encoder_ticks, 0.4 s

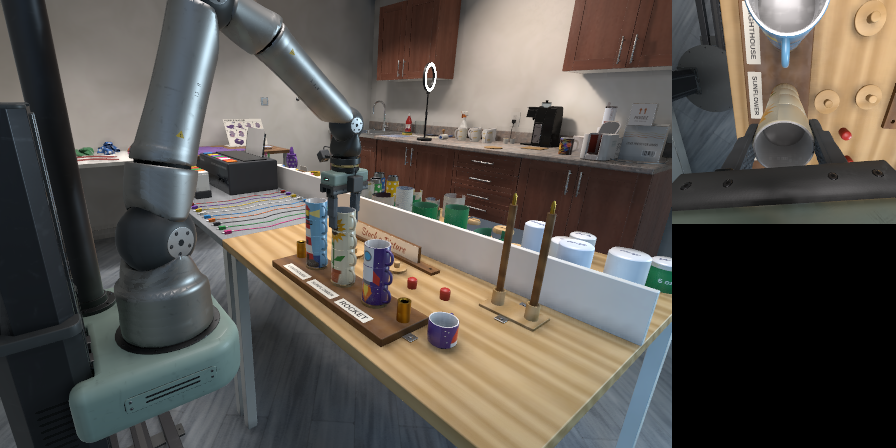R joints -27 14 -21 116 7 51 86, 459 63 184, 0 1 -100, 99 11 0, 57. Torso joints 497. Base. Camera -58 -618 455, 56 77 -31, 81 -58 1
1746,2207,1814,3373,2125,2625,3027,57,497,0,0,2048

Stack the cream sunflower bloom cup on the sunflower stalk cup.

1747,2212,1815,3375,2127,2617,3025,47,497,0,0,2048
